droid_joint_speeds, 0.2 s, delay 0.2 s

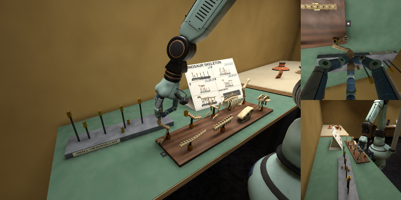R joints -29 3 132 5 19 -35, 345 218 144, 24 23 -94, 48 81 33, 9, tips 0 -13 146, 11 7 146, -11 6 146. Torso joints 284. Base. Camera -64 464 408, 82 -42 -39, -49 -87 -9

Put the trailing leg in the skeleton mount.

[-0.01, -0.12, -0.07, -0.05, 0.18, 0.06, 1.00, 0.000, 0.000, 0.000, 0.000, 0.000, 0.000, 0.000, 0.000, 0.000, 0.000, 0.000, 0.000, 0.00]
